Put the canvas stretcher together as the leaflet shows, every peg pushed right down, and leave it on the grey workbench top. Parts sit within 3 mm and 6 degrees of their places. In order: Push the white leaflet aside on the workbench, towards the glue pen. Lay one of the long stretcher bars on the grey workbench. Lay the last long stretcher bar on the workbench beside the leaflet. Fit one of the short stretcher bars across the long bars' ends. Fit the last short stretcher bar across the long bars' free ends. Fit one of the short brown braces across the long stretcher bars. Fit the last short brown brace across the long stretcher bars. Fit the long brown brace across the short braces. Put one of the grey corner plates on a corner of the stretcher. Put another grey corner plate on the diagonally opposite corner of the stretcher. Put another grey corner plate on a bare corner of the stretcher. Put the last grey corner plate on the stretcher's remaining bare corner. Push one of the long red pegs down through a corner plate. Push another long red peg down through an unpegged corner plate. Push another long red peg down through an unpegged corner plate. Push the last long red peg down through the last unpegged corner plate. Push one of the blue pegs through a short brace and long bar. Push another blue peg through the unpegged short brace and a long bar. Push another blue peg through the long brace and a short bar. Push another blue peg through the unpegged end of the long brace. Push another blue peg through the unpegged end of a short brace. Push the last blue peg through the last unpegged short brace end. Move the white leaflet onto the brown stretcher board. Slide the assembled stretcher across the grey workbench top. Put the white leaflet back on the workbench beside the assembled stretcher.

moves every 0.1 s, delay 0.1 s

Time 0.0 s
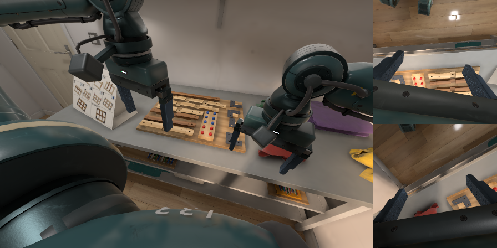C542 R544573292500600499417500556110e605529251 L478550306500600501417500555110e403503305 E534542

hold
B495498500
B485495500
B475492500
B474491500
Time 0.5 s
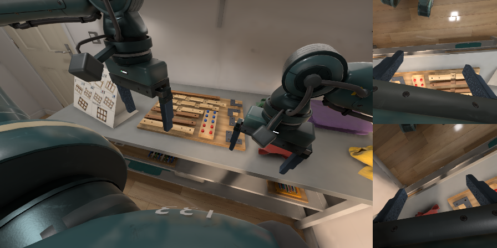C542 R544573292500600499417500556110e605529251 L478550306500600500417500555110e403503305 E534542

B483494500
hold
hold
hold
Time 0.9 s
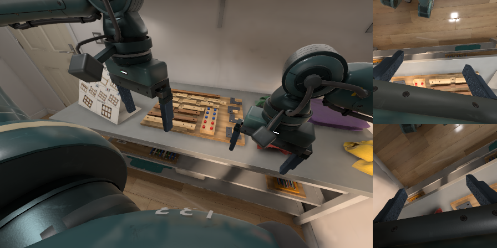C542 R544573292500600499417500556110e605529250 L478550306500600501417500555110e403503305 E534542

hold
hold
hold
L498517505
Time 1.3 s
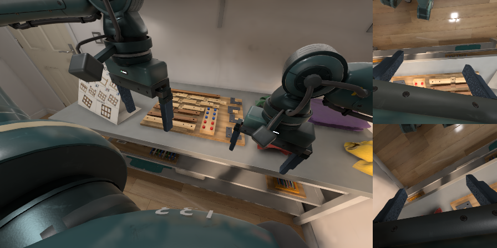C542 R544573292500600499417500556110e605529251 L478550306500600501417500555110e403503305 E534542

L495533510
L494544514
L494548515
L494550515
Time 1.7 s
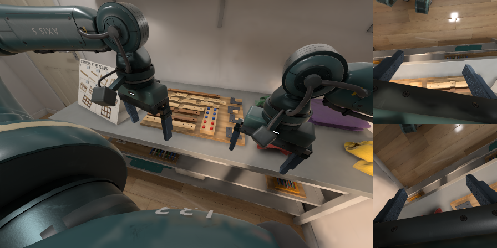C542 R544573292500600499417500556110e605529250 L476564310500600500417500555110e401510308 E534542

L493549515
L493550515
L492549515
L491549515
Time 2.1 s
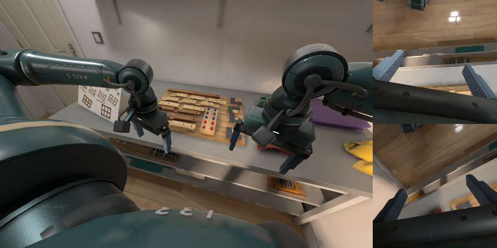C542 R544573292500600499417500556110e605529250 L473586317500600500417500555110e398523311 E534542

L489549515
L487548514501500499500
L484548513
L482548512e489539486
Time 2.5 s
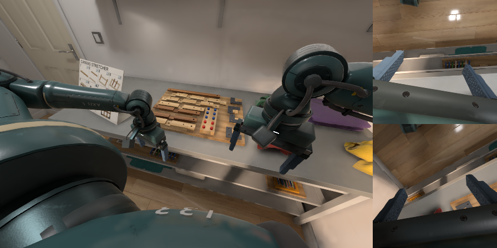C542 R544573292500600499417500556110e605529250 L467607323501600500417500555110e395536311 E534542

L480547511e491533484
L478546511e490529481
L475546510e492525481
L473545509
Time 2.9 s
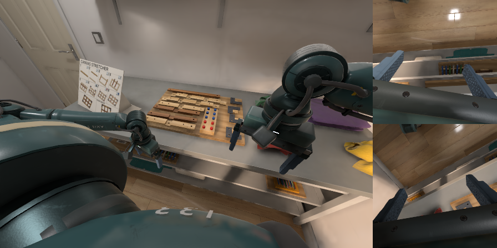C542 R544573292500600499417500556110e605529250 L458628328500600500417500555110e391551303 E534542

L472543508
L470542507
L469542506
L468541506
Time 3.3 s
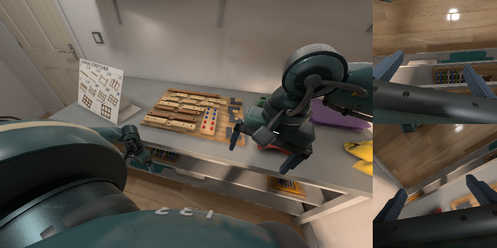C542 R544573292500600499417500556110e605529250 L445647331500600500417500555110e388558297 E534542

L467541506
L467541505e501519488
L468541504e502523486
L470543501e505520494
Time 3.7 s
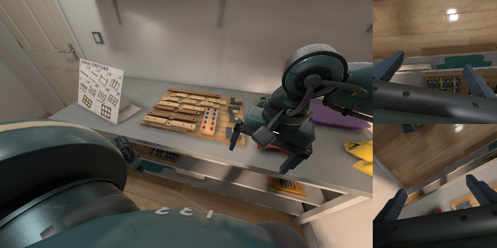C542 R544573292500600499417500556110e605529250 L433663333500600500417500556110e388564292 E534542

L472543498e506516499
L475542493e508512506
L479541488e509507512
L481541483e511509513
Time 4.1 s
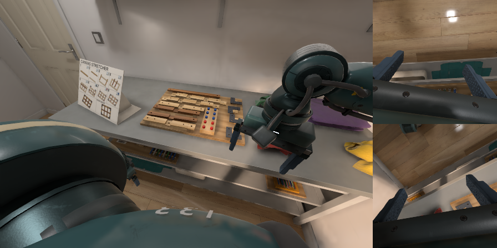C542 R544573292500600499417500556110e605529251 L420684331500600500417500556110e390572291 E534542

L485543477e512515509
L490542471e512521501
L494540467e512524493
L499537462e512524491
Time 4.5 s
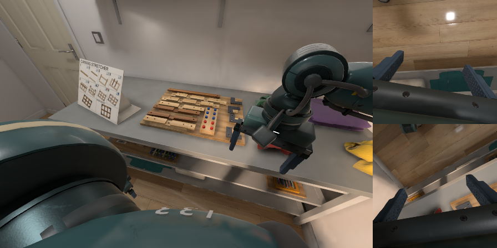C542 R544573292500600499417500556110e605529250 L414702321500600500417500556110e395578294 E534542

L503534460e513523492
L506533458e513523489
L508531457
L509530457
